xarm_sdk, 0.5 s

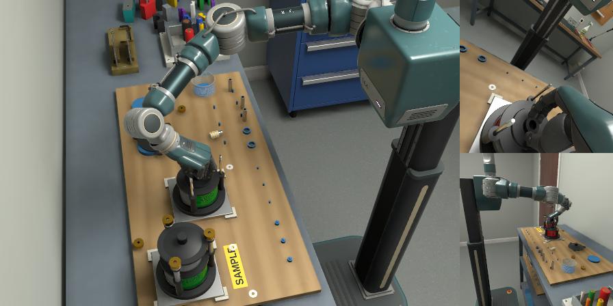R 521 -17 124, -3 -1 -100, -97 24 3, 20, tips 15 27 124, 25 62 126, 6 61 125, -10 43 56, -22 42 51. Base. Camera 627 813 1088, -15 -67 -73, -97 22 0
arm.set_servo_cartesian([521.1, -17.1, 124.2, 178.4, -1.2, -103.7])
arm.set_gripper_position(173)
arm.move_thumb(15.2, 27.1, 124.2)
arm.move_index(24.6, 62.2, 126.1)
arm.move_middle(6.2, 61.3, 125.1)
arm.move_ring(-10.3, 43.1, 56.0)
arm.move_little(-21.9, 41.7, 51.2)
base.move(0.0, 0.0, 0.0)

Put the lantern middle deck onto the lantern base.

arm.set_servo_cartesian([521.0, -17.3, 123.8, 178.4, -1.2, -103.7])
arm.set_gripper_position(233)
arm.move_thumb(15.0, 23.2, 124.5)
arm.move_index(24.9, 66.1, 126.3)
arm.move_middle(6.3, 64.9, 125.5)
arm.move_ring(-10.7, 42.7, 55.5)
arm.move_little(-21.2, 41.0, 51.7)
